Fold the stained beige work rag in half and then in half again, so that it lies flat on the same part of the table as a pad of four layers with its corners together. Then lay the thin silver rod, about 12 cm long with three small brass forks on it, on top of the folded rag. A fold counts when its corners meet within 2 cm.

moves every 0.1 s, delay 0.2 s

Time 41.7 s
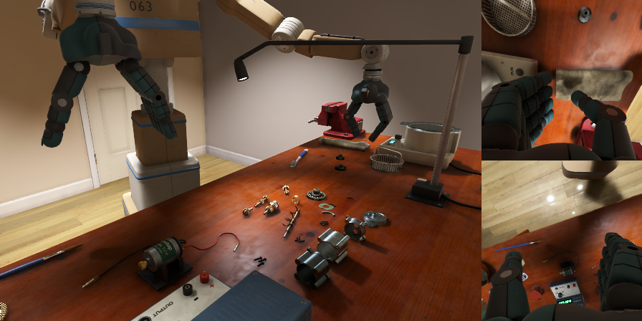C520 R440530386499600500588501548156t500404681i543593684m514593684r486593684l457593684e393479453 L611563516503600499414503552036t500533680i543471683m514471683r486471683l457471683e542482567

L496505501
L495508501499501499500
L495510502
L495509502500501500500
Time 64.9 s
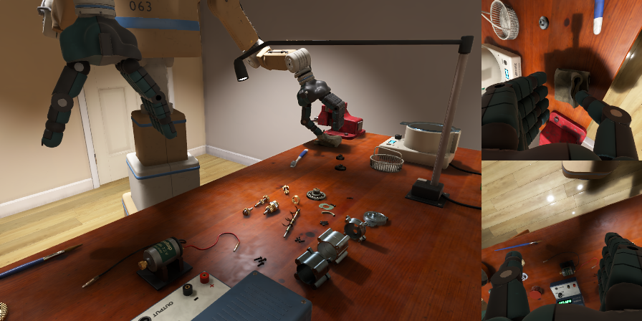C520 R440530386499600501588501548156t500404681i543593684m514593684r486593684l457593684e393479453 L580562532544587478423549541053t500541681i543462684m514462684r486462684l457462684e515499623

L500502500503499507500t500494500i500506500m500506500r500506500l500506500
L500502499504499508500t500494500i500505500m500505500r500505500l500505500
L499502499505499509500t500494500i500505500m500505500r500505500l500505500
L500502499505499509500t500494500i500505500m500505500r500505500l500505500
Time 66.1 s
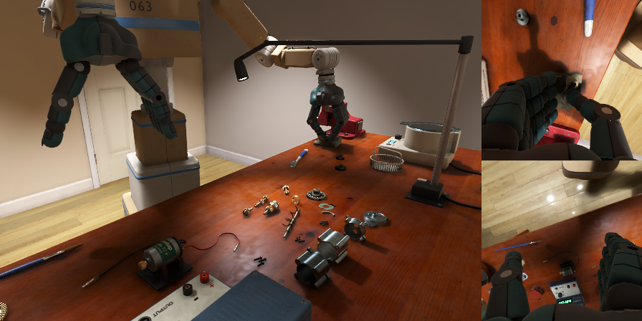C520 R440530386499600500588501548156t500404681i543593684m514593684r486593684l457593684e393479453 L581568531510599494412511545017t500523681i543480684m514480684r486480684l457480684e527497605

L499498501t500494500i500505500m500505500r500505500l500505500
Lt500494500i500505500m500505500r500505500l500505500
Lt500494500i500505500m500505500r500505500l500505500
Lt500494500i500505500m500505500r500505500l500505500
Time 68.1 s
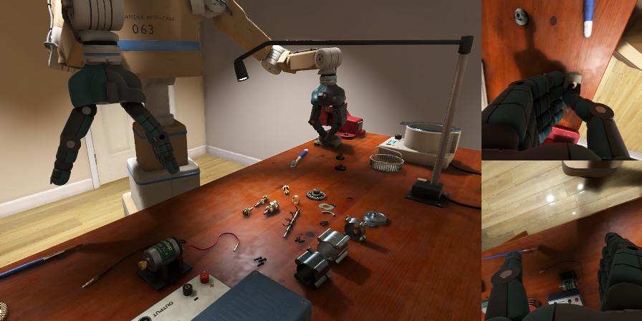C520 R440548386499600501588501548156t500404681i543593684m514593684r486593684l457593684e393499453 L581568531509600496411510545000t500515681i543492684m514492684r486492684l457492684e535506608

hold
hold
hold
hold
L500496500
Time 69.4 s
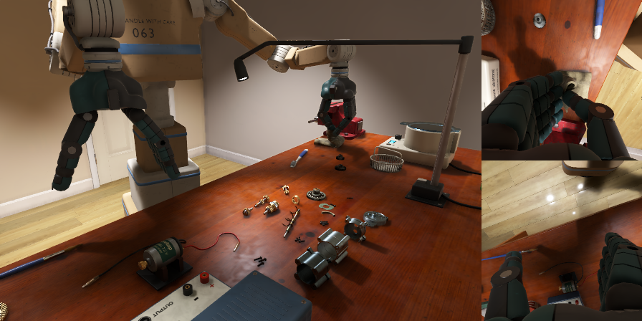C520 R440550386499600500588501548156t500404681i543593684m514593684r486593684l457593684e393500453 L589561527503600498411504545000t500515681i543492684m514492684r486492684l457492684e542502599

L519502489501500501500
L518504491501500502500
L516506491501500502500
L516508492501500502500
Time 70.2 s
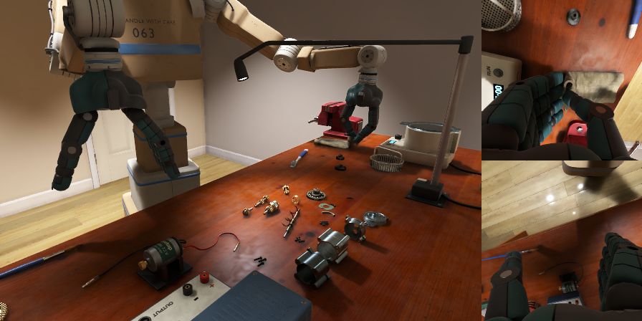C520 R440550386499600500588501548156t500404681i543593684m514593684r486593684l457593684e393500453 L605568519493600503411493545000t500515681i543492684m514492684r486492684l457492684e545499571

L503503498500500500500
L500500501
L499498501500500499500
L498498501
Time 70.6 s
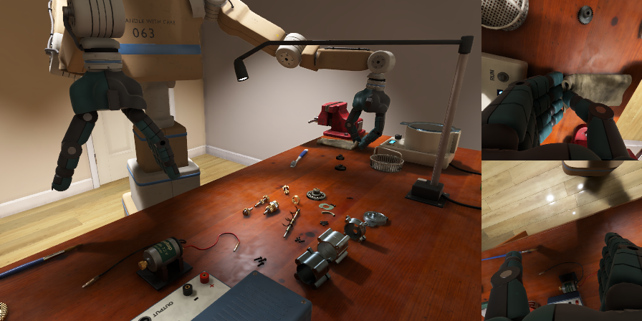C520 R440550386499600500588501548156t500404681i543593684m514593684r486593684l457593684e392500453 L608571517491600504411490545000t500515681i543492684m514492684r486492684l457492684e545496564

hold
Lt500476488
Lt500484492i500503497m500503497r500503497l500503497
L497497502500500499500t500501497i500491499m500492499r500492499l500491499
R498498501 Lt500512499i500488499m500488499r500488499l500488499
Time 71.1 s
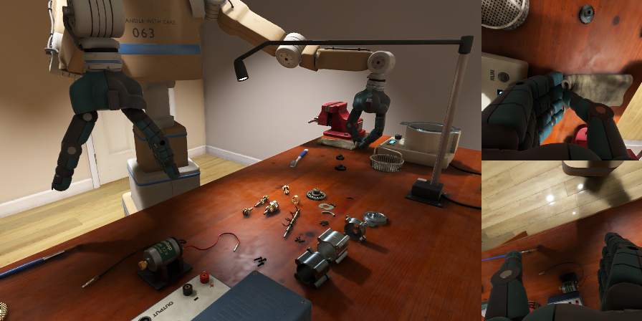C520 R440550386499600501588501548156t500404681i543593684m514593684r486593684l457593684e392500453 L608571517492600504411491545000t500515681i543492684m514492684r486492684l457492684e545496563

L497496502500500499500t500516500i500486500m500485500r500485500l500486500
L497496502499500499500t500516501i500489501m500487501r500487501l500489501
L497497502499500499500t500509501m500493501r500493501
L497497501499500498500t500503500r500497500
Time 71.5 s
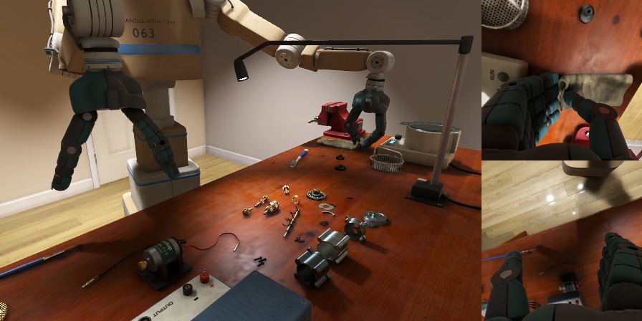C520 R440550386499600501588501548156t500404681i543593684m514593684r486593684l457593684e392500453 L608571517493600504411492545018t500523680i543479683m514479683r486479683l457479683e545497565

L497496501
L497492502499500497500
L498488501498500496500
L497484503497500494500
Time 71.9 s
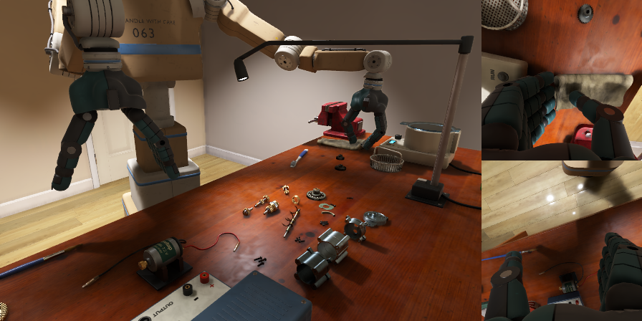C520 R440550386499600501588501548156t500404681i543593684m514593684r486593684l457593684e392500453 L608570518495600503411494545028t500528681i543475684m514475684r486475684l457475684e545498567

L495481504496500493500
L490482508496500494500
L486485511497500495500
L484488512497500496500
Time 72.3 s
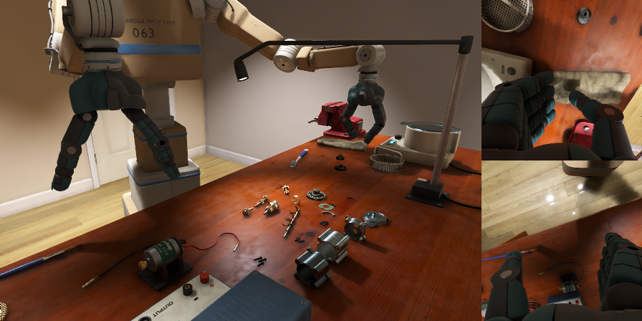C520 R440550386499600501588501548156t500404681i543593684m514593684r486593684l457593684e392500453 L607563518505600498411506545028t500528680i543475684m514475684r486475684l457475684e544501582

L485490512498500497500
L488492510499500498500
L492494506499500499500
L495497503
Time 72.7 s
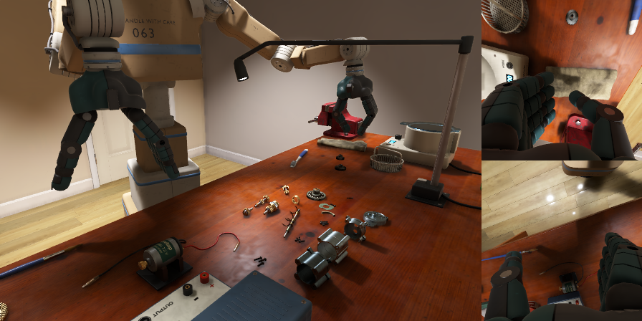C520 R439550386499600501588501548156t500404681i543593684m514593684r486593684l457593684e392500453 L601559523512599495412513545028t500528680i543475684m514475684r486475684l457475684e543501593

hold
hold
hold
L502498499501500501500t500504500i500496500m500496500r500496500l500496500
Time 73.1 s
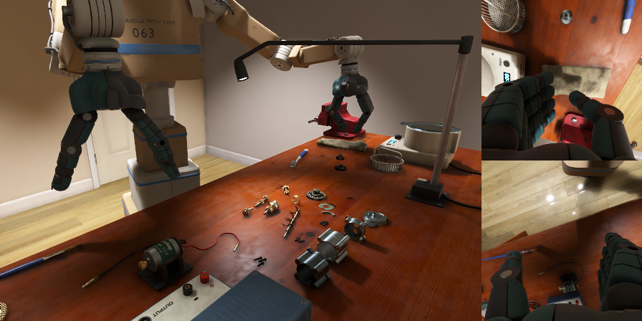C520 R440550386499600501588501548156t500404681i543593684m514593684r486593684l457593684e393500453 L599559524513599494412514545028t500528680i543475684m514475684r486475684l457475684e543501597

L506498496501500502500
L511499492502501505500
L516499490504502507500
L517499488505502508500
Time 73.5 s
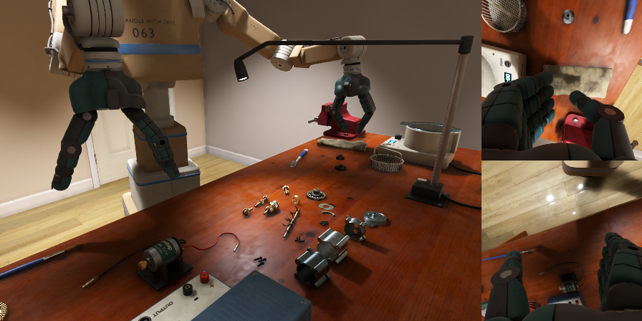C520 R440550386499600500588501548156t500404681i543593684m514593684r486593684l457593684e393500453 L601559523510599495412511545033t500531680i543472684m514472684r486472684l457472684e544500590

L515499488504501507500
L510499491503501505500
L505498496502501502500
R498498502 L502497500
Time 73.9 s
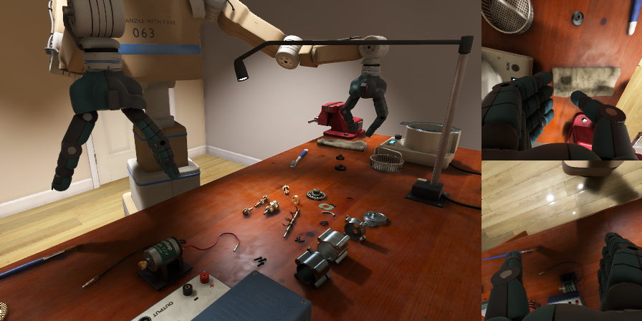C520 R440550386499600500588501548156t500404681i543593684m514593684r486593684l457593684e392500453 L609560518497600501412497548035t500532681i543471684m514471684r486471684l457471684e547495570

L499498501500500499500
hold
hold
L493498505499500497500
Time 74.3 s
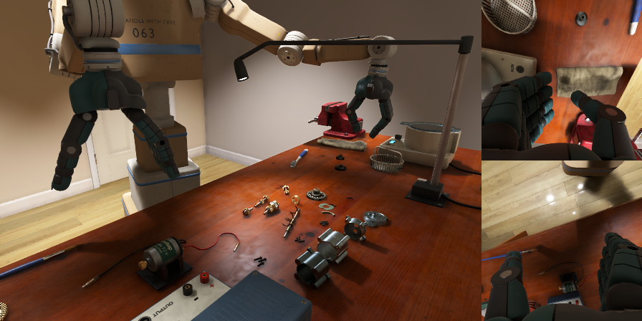C520 R439550387499600500588501548156t500404681i543593684m514593684r486593684l457593684e392500453 L610560517495600502413495548035t500532681i543471684m514471684r486471684l457471684e547494568

L487499511497500494500
L482501518495500491500
L478501522493500489500
L474504523493499490500
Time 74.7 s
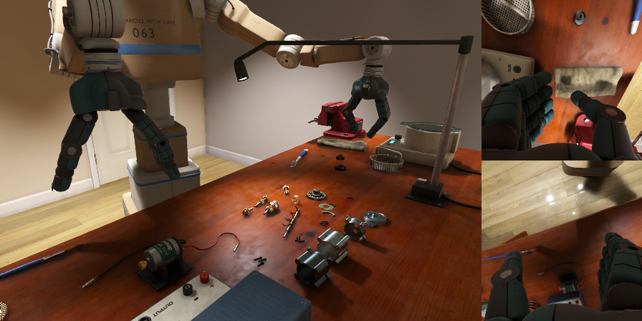C520 R440550386499600501588501548156t500404681i543593684m514593684r486593684l457593684e392500453 L607560520502600500413502549035t500532681i543471684m514471684r486471684l457471684e545500583

L472507522494499491500
L474511519495500493500
L479514514
L486513509499500500500
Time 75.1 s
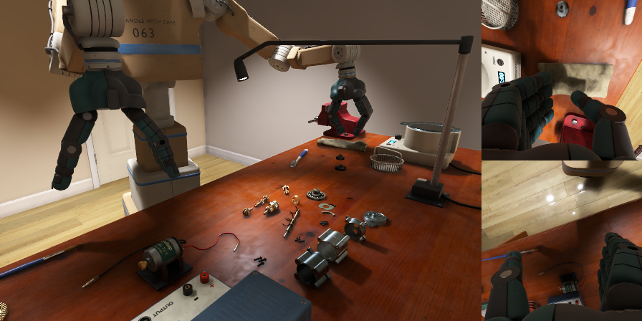C520 R439550387499600501588501548156t500404681i543593684m514593684r486593684l457593684e393500453 L596563529519598491414521547035t500532681i543471684m514471684r486471684l457471684e539502608

L492510504
L495505503
R498498501 L496501503
L495498503
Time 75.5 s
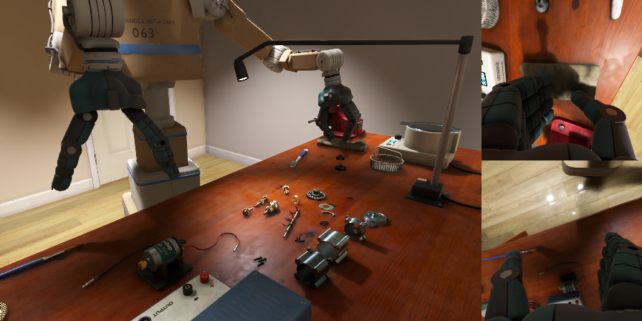C520 R440550386499600501588501548156t500404681i543593684m514593684r486593684l457593684e393500453 L591569531520597489415523547036t500532681i543471684m514471684r486471684l457471684e536504612

L494498503
L495498503
L497498503
L498498502
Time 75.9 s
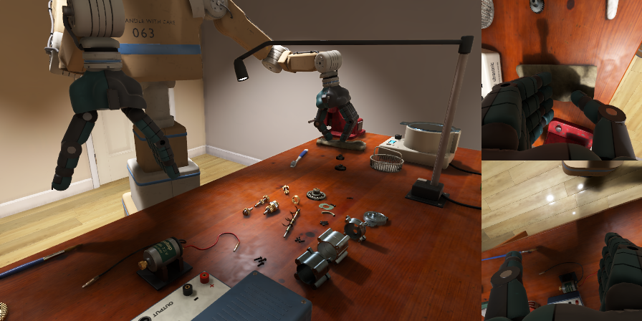C520 R440550386499600501588501548156t500404681i543593684m514593684r486593684l457593684e393500453 L589570533520597489415523547035t500532680i543471684m514471684r486471684l457471684e536504613

L498498501
hold
hold
L499495500
L499491501
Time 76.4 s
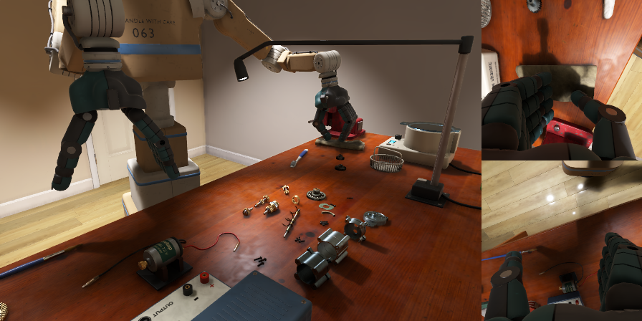C520 R440550386499600500588501548156t500404681i543593684m514593684r486593684l457593684e393500453 L589570533520597489415522547035t500532680i543471684m514471684r486471684l457471684e535504614

L498486501500500499500
L496484502500501498500
L492486505499504496500
L487491509498506493500
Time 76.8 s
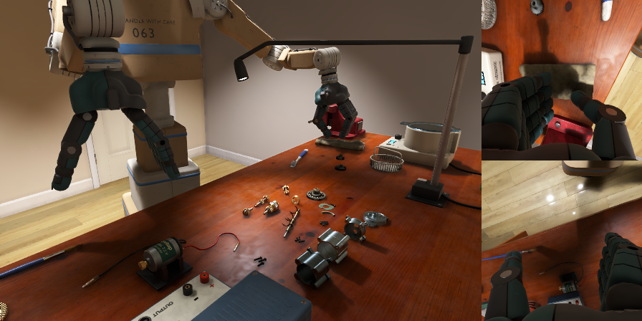C520 R440550386499600501588501548156t500404681i543593684m514593684r486593684l457593684e393500453 L588565533521597489415524548035t500532680i543471684m514471684r486471684l457471684e537501616

L482496513498508489500
L478500515498510487500
L477502515497510487500
L476502515497511487500
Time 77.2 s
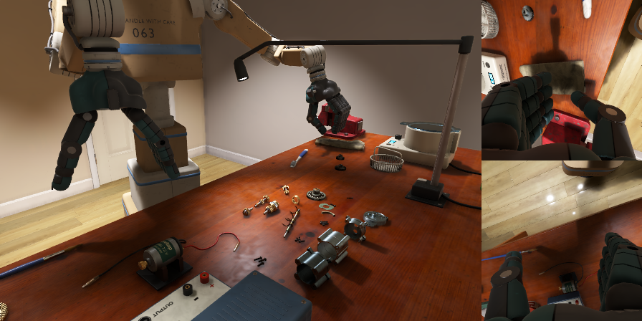C520 R439550387499600501588501548156t500404681i543593684m514593684r486593684l457593684e393500453 L581564538534593483426537556035t500532680i543471684m514471684r486471684l457471684e533496628

L476502515497511487500
L476503516497511487500
L477503515497510488500
L480502514498509489500
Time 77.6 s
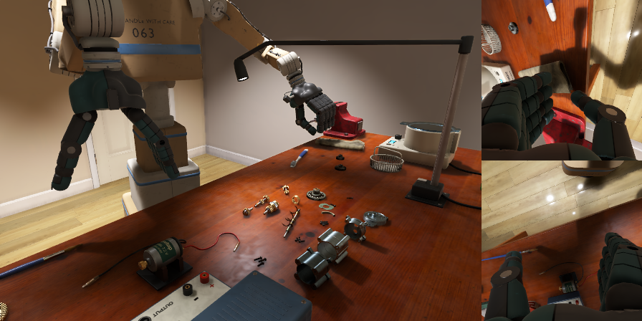C520 R440550386499600501588501548156t500404681i543593684m514593684r486593684l457593684e393500452 L572565543547584473443552564035t500532680i543471684m514471684r486471684l457471684e525495639

L485501510499507491500
L489500507499505494500
L494499504499502497500
hold
